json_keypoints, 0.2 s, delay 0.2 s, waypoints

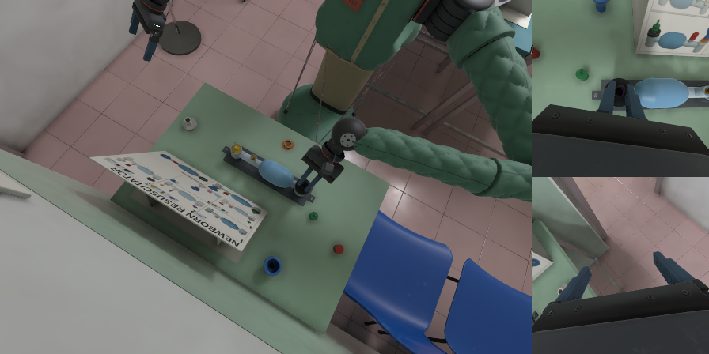R 660 -524 978, 55 -27 -79, -43 -90 0, 110. L 718 159 892, 62 -8 -78, -13 -99 0, 18. Base. Camera 981 138 1630, -28 -12 -95, -57 82 6
{"right": {"points": [593.2, -492.2, 1072.9, 688.0, -465.8, 978.3, 631.6, -583.0, 978.5]}, "left": {"points": [644.3, 168.4, 986.1, 715.9, 139.7, 892.1, 720.9, 177.8, 892.2]}, "base": [0.0, 0.0, 0.000]}

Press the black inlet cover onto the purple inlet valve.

{"right": {"points": [593.3, -492.3, 1072.5, 688.1, -466.0, 977.9, 631.7, -583.2, 978.1]}, "left": {"points": [644.3, 168.4, 980.1, 717.1, 148.9, 886.2, 719.7, 168.7, 886.2]}, "base": [-0.3, 0.2, 0.000]}
